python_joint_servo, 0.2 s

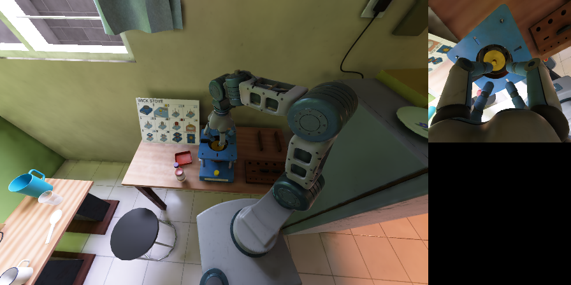R joints 62 -94 9 103 0 68 -145, 442 38 238, 1 1 -100, -100 6 -1, 45, tips 0 -32 157, 32 0 157, 0 32 157, -32 0 158. Torso joints 483. Base. Head -11 52. Camera 13 149 771, 60 -12 -79, -19 -98 0
arm.servo_j([1.090, -1.635, 0.149, 1.798, 0.000, 1.184, -2.533])
arm.gripper.move(0.045)
arm.move_thumb(0.000, -0.032, 0.157)
arm.move_index(0.032, 0.000, 0.157)
arm.move_middle(0.000, 0.032, 0.157)
arm.move_ring(-0.032, 0.000, 0.158)
torso.move(0.483)
base.move(0.000, 0.000, 0.000)
head.move(-0.192, 0.912)

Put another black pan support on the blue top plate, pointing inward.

arm.servo_j([1.201, -1.649, 0.070, 1.933, -0.010, 1.136, -2.197])
arm.gripper.move(0.044)
arm.move_thumb(0.000, -0.033, 0.157)
arm.move_index(0.032, 0.000, 0.158)
head.move(-0.190, 0.912)
